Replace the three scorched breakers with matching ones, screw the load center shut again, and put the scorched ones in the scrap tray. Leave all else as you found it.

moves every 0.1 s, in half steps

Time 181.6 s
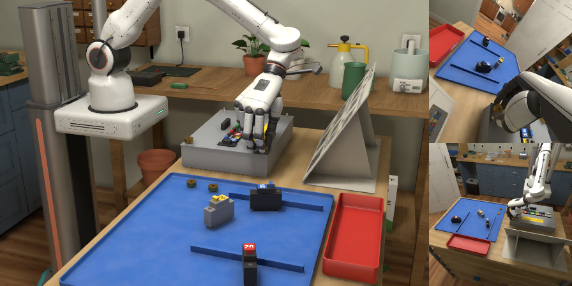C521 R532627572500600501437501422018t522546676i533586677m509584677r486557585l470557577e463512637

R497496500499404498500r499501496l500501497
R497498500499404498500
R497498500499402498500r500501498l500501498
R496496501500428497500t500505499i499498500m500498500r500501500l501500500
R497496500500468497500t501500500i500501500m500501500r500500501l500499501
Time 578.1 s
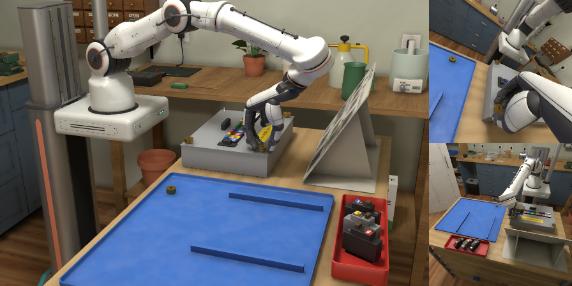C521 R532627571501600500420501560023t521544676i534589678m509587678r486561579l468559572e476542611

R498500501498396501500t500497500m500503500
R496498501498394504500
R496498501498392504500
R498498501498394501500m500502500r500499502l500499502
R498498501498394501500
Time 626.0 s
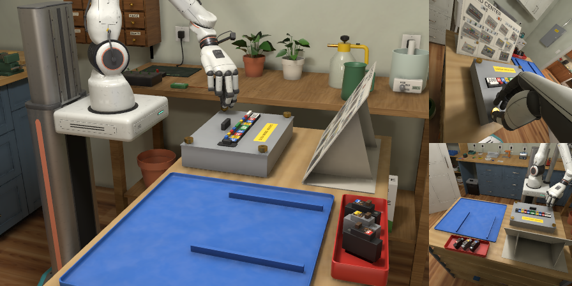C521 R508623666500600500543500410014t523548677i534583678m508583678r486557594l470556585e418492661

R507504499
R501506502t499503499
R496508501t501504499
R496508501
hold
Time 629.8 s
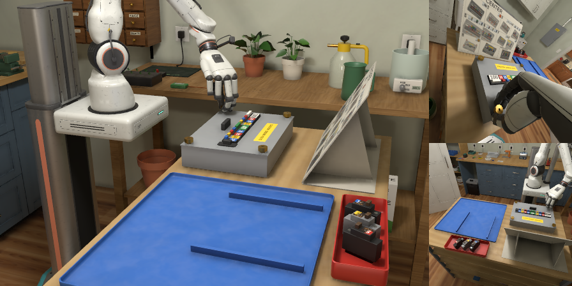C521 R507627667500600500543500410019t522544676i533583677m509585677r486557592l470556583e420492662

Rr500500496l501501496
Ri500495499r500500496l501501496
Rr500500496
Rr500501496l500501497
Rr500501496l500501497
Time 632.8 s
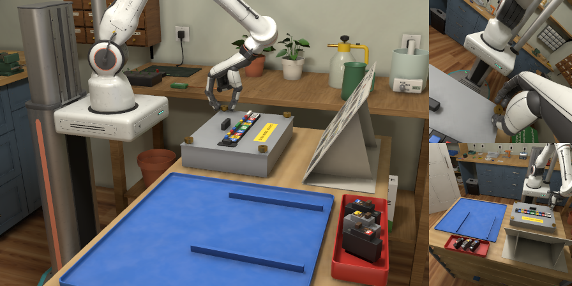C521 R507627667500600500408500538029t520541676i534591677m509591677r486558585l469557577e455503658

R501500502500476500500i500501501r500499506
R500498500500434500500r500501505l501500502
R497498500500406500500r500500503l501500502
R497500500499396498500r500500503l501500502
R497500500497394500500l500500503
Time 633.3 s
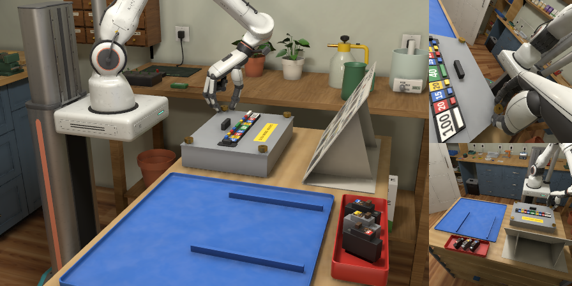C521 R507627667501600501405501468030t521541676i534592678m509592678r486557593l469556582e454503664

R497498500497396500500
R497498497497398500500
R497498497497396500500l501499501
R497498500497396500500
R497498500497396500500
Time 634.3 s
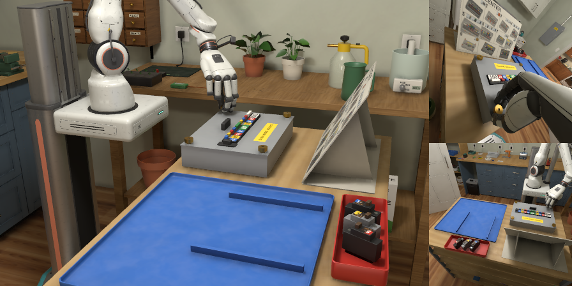C521 R507627667500600500541500409023t521543677i534588679m509587678r486557594l470555585e421492662

Rt500502499i500498499m500499499
Rt500506498i500498499m500499499r500500498l500500498
Rt501511497i499497499m500497498r500500496l501500496
Rt501513497i499496499m500496498r500500496
R497498497500524500500r500500496l501501496
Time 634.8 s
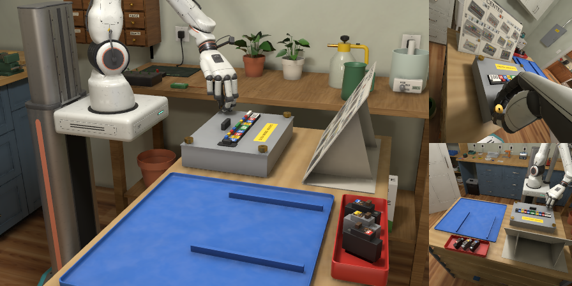C521 R507627667501600500542500409018t522545676i533583677m509585677r486557590l470555581e420492662

R499498496502566499500t501512497i500496499m500495499r500500496l501501496
R500498497500596500500m500496499r500500496
R500498497501608502500r500501496l500501497
R500500497501608502500i499497499r500501496l500501497
R500498497501608502500t502513497i499496499m500495499r500501496l500501497
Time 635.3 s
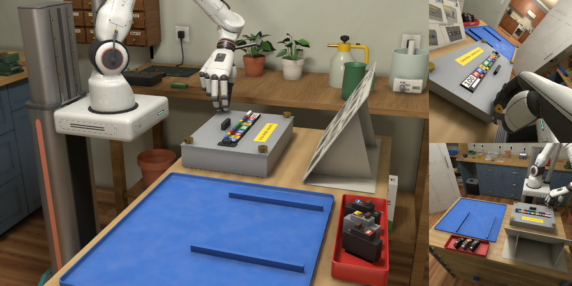C521 R507627667501600500454500411017t521546676i534583677m509584677r486557584l470557576e440497669

R499498498501608502500
R499498498501606502500m500495498r499501497l500501498
R499498498503606500500
R499500498503608500500
R499498498503606500500r500502499l500501499
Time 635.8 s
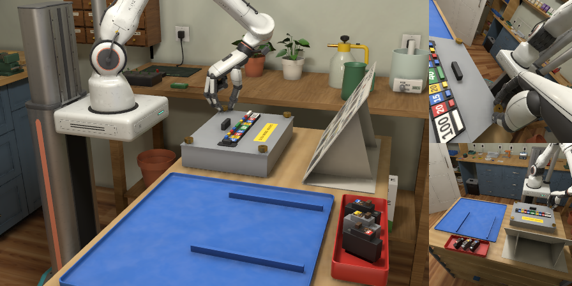C521 R507627667500600499400500491016t521546677i534583678m509585677r486558581l469559573e455504665

R499498498503606500500
R499498498502584499500t501506498i499497499m500497499r500501500
R499498498503540497500t500499500i500499500m500499500r500499500l500499501
R497498500503488497500i500501500m500501500
R499498498502436499500t500498500i500502500m500502500r500499500
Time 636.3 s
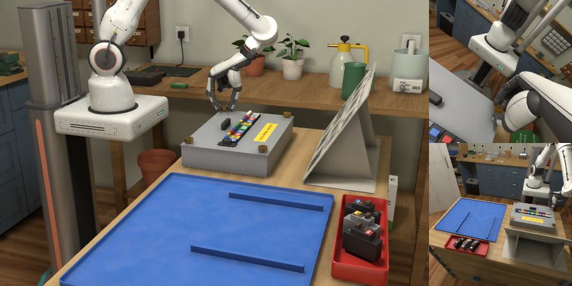C521 R507627667501600500403501526019t521544677i534584678m509586678r486558580l468558573e455504659

R500500500500404500500t500498500i500503500m500503500
R500500500500396500500t500497500i500503500m500503500
R499498498500396500500t500496500i500506500m500505500r500500504l501500502
R497498497497396500500t500498500i499506500m500504500r500499505l501500505
R497498500497396500500i500504500m500502500l501499504
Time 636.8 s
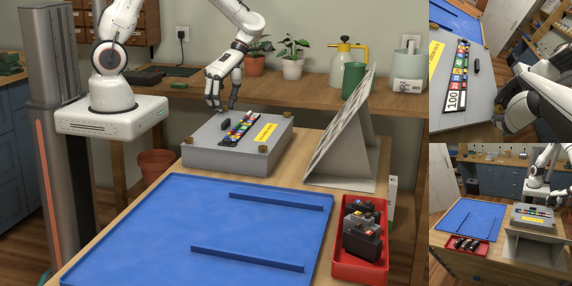C521 R507627667500600501424501434030t521541677i534592678m509592678r486558585l469558577e451502668

R497498500497396500500i500501500r500499508l502496505
R499498498499396498500l501497505
R499498498499396498500r500500506
R497498500499396498500l500500503
R497498500499396498500r500500502l500500502
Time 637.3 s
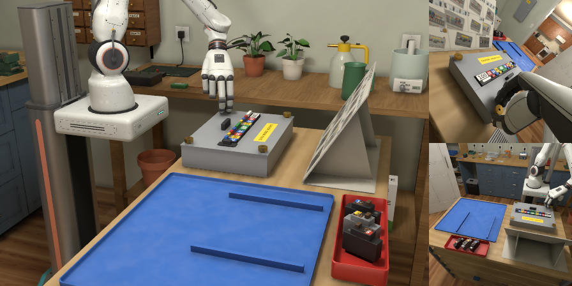C521 R507627667500600501503501400030t521541677i534592678m509592678r486557592l470555583e431494667

R497498500499416498500t501506500i500495500m500495500l500501502
R496498498499454498500
R499498498500482497500i500495500m500495500
Rt500500499i500495500m500495500
Rt500503499i499500500m499500500
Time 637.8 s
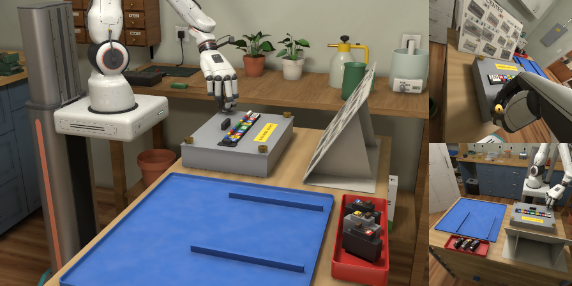C521 R507627667500600500543500410021t522543677i534585678m509585678r486557593l469556585e420492662

R499500498500500500500t500507498i499499499m500499499r500501499l501500499
Rt501511498i499498499m500498499r500500496l501501496
Rt500509498i500498499m500498499
R500498497500524500500t501510498m500498499r500500496l501501496
R502498496500566500500t501511497i500497499m500497498r500500496l501501497
R502498496500598500500t501512497r500500496l501501497
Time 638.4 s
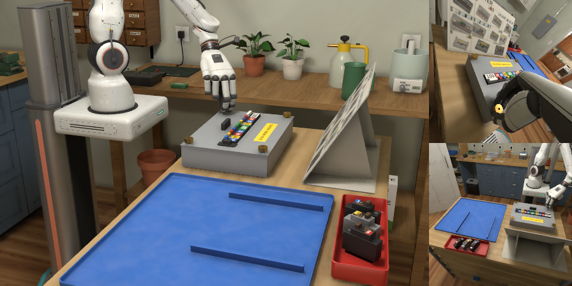C521 R507627667501600501523500403018t521545677i533585677m509585677r486557588l470557579e426493665

R500498497500606500500t502513496r499501496l500500497
R500498497500606500500r499501496l500500497
R500498497501608502500i499497499r499501496l500500497
R500498497501608502500t503512497r500501496l500501497
R499498496501608502500m499496499l500501497
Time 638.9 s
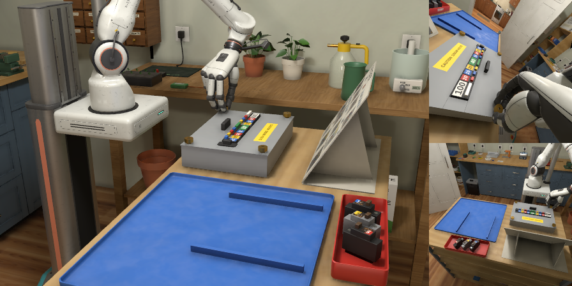C521 R507627667501600500437501422017t521547676i533585677m509585677r486558583l470558575e448500669

R497498497501606502500r500502498
R499498498503606500500l500501498
R499496498503606500500
R496496498503606500500i499496499r499502499
R497498500504582499500t501505498i500498499m500498499r500501500
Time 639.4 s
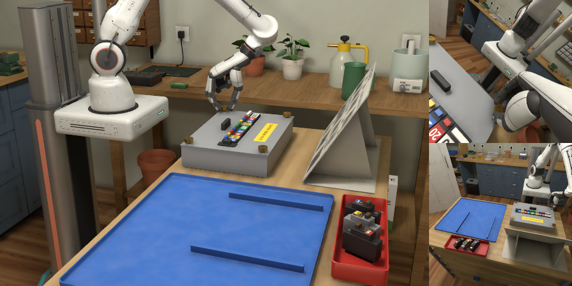C521 R507628667500600499401500511017t521547676i533586677m508585677r486559580l469559572e456504660

R497496500504542499500t499500500i500499500m500500499r500499500l500500501
R497496500502488499500t500499500i500501500m500501500
R497498500502434499500t500499500i500502500m500502500
R497498500502404499500t500498500i500503500m500503500
R499498498500396500500t500498500i500503500m500503500
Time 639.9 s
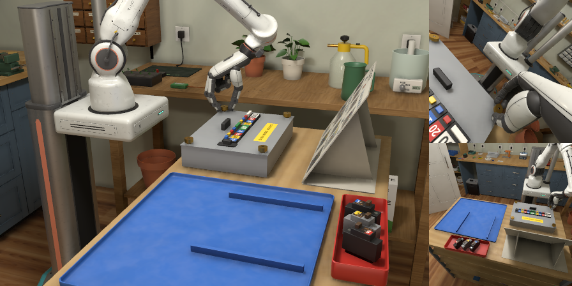C521 R507627667501600501400501498022t522544677i534588677m508587677r486559580l468559573e455504662

R499498498497394500500t500497500i500501500m500503500
R497498500497396500500t500498500
R497498500497396500500i500501500m500502501r500498503l501497503
R499498498497396500500r500498509l501498504
R499498498497396500500i500502501m501502501l501498507
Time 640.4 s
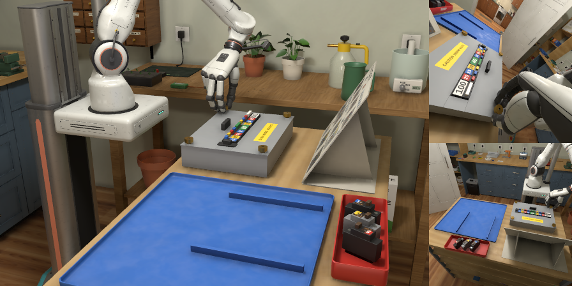C521 R507627667500600501447501415027t521542677i534590677m508591678r486557584l469557575e444499669

R499498498499398498500t500499500l501499504
R499498498499398498500r500500503
R497498500499396498500r500500503l500500502
R497498500499414498500t500505500i500494500m500495500r500500505l501499505
R497498500499452498500t500501500
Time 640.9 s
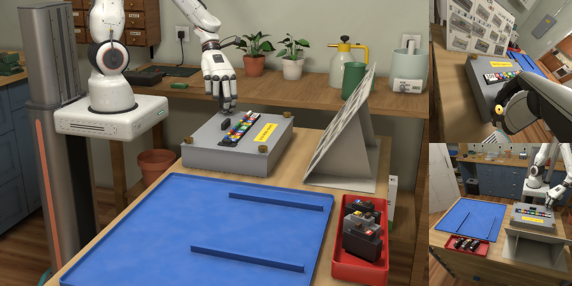C521 R507627667500600500536500407028t521542677i534590678m509591678r486557592l469556581e423492663

R499498498502482499500i500494500m500495500
R499498498502496499500t500501500i500499500m500499500l500500501
Rt500505499i500498499m500499499r500501499l500501500
Rt500510498i499496498m500497498r500500496l500501497
R499500498t501514497i499494498m499495498l501501496
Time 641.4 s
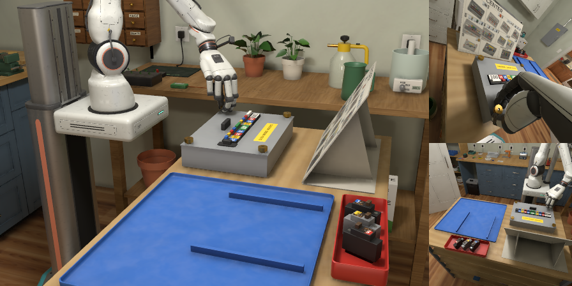C521 R507627667500600501544500410020t521544676i533584678m509586677r486557593l470556584e420492662

R499500498500524500500r500500496
R500498497500566500500t501512497r500500496l501501496
R500498497500596500500r500500496
R500500497498606501500r500500496l500501497
R500500497500608503500r500501496l500501497
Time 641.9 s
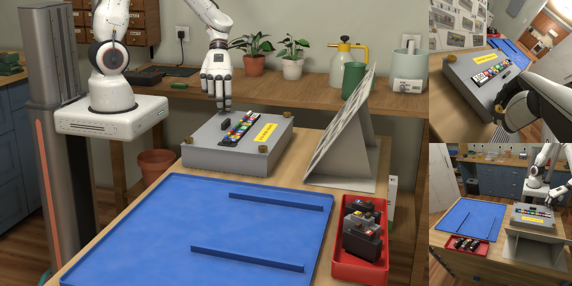C521 R507627667501600500483500401017t520546676i533584678m508584677r486557587l470557578e435496668

R500498497501608502500r500501496l500501497
R499498498501606502500i499495498r499501496l500501497
R499498498501606502500
R499498498503608500500t503512497i499493498m500496499r499501497l500501498
R499498498503606500500
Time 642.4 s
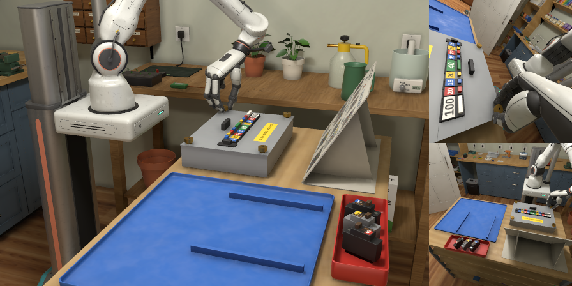C521 R507627667501600499408500462017t520546676i534584677m508584677r486558581l469559574e453503667

R499498498503606500500
R497498500503606500500r500502499l500500499
R497498500502584499500t501506499i499496499m500498499r500501500
R499498498503542497500t499500500i499500500m500501500r500499500l500500501
R499498498504488499500t500499500i500501500r500499501l500500501
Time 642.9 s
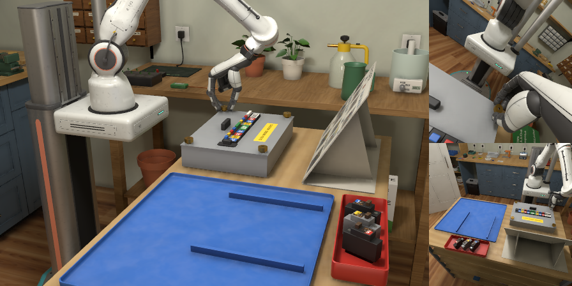C521 R507627667500600499408500538017t521546677i534584678m508585677r486559580l469559572e455503658

R499498498502434499500t500498500i500502500m500502500
R498500501500404500500t500498500i500502500m500502500
R498500501500396500500t500497500i500503500m500503500l501500500
R499498498498394501500t500497500i500503500m500504500
R497498497497396500500m500503500
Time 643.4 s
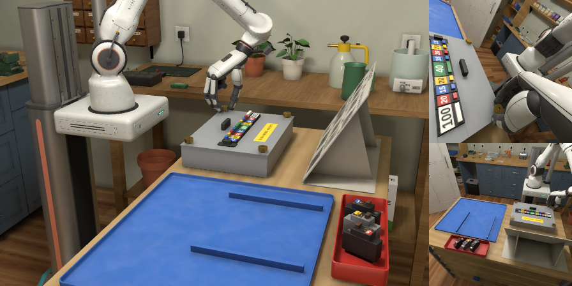C521 R507628667500600501405501469024t521543677i534588678m508588677r486558581l468559573e453503666

R499498498499396498500i500503500m500502500r500499503l500499502
R499498498499394498500m500501500r500500505l500500504
R499498498497396500500i500502500r500500505l501497507
R497498500497396500500r500500505l501498505
R497498500499396498500m501501500l501498504
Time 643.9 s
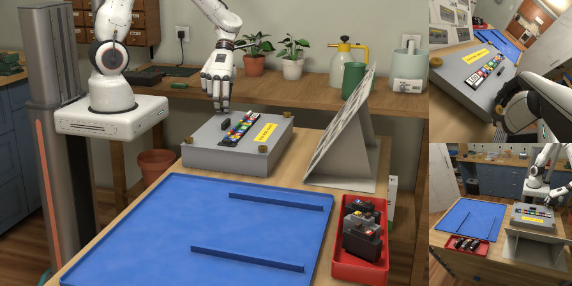C521 R507628667500600501483501401029t521541677i534591678m508591677r486558587l469557580e436496668

R497498500500396497500r500500503
R497498500499416498500t501505500i500495500m501496501r500499506l501499504
R497498500499452498500m500496501
R500498500500480497500t500505500i500495500m500496500
Rt500501500
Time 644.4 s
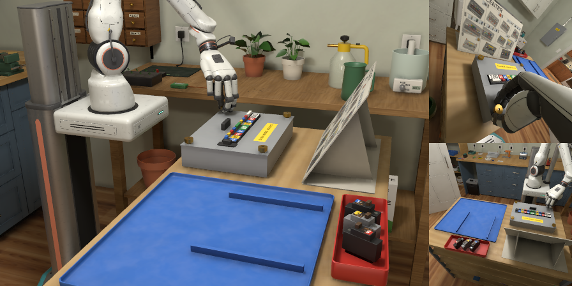C521 R507627667500600500544500410022t521544677i534587678m509588678r486557594l470555584e420492662

Rt500504499m500498499r500501499
Rt501509498i499497499m500497499r500501496l500501497
R497500497t501513496i499496498m499495498r500500496l501501496
Ri499496498r500500496
R500498497500524500500t501513497i499495499m500495499r500500496l501501496
